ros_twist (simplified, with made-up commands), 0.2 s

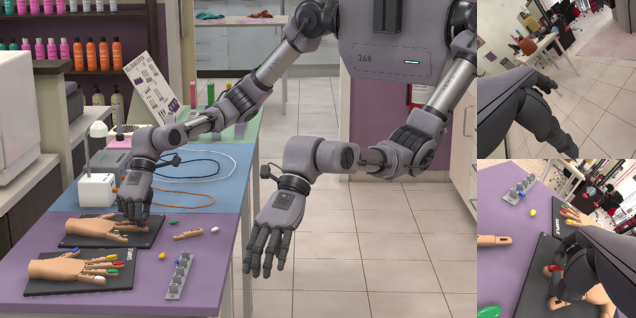R 471 -495 28, 1 0 -100, 95 30 1, 2, tips 15 33 108, 22 56 110, 5 44 70, -11 41 63, -27 38 57. L 675 18 139, 14 -4 -99, -99 -11 -14, 96, tips 15 12 123, 26 -105 124, 5 -106 125, -16 -106 122, -40 -102 103. Base. Camera 1730 704 739, -78 -55 -30, -57 82 -2

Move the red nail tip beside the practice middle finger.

right_twist: {linear: {x: 0.002, y: 0.001, z: 0.002}, angular: {x: 0.02, y: 0.01, z: 0.00}}
right_gripper: {position: 0.000}
right_thumb: {thumb_x: 0.000, thumb_y: 0.000, thumb_z: 0.000}
right_index: {index_x: 0.000, index_y: 0.000, index_z: 0.000}
right_middle: {middle_x: 0.000, middle_y: 0.000, middle_z: 0.007}
right_ring: {ring_x: 0.000, ring_y: 0.000, ring_z: 0.000}
right_little: {little_x: 0.000, little_y: 0.000, little_z: 0.000}
left_twist: {linear: {x: 0.000, y: 0.000, z: 0.000}, angular: {x: 0.00, y: 0.00, z: 0.00}}
left_gripper: {position: 0.096}
left_thumb: {thumb_x: 0.000, thumb_y: 0.000, thumb_z: 0.000}
left_index: {index_x: 0.000, index_y: 0.000, index_z: 0.000}
left_middle: {middle_x: 0.000, middle_y: 0.000, middle_z: 0.000}
left_ring: {ring_x: 0.000, ring_y: 0.000, ring_z: 0.000}
left_little: {little_x: 0.000, little_y: 0.000, little_z: 0.000}
cmd_vel: {linear: {x: 0.000, y: 0.000}, angular: {z: 0.00}}
